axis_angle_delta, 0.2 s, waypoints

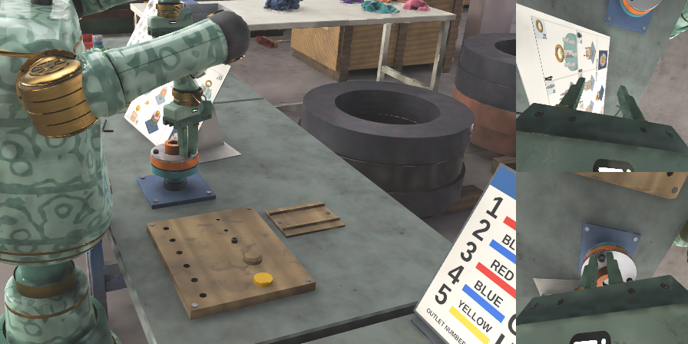R 353 106 103, 0 -1 -100, -90 -44 0, 17. L 386 375 242, 1 -9 -100, -100 -2 0, 59. Base. Camera -7 -1174 683, 35 83 -43, 93 -37 4

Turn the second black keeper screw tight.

right position: 0.0 -0.1 0.0; rotation: -0.01 0.00 1.00 28.0; gripper: 1.8
left position: 0.0 -0.1 0.0
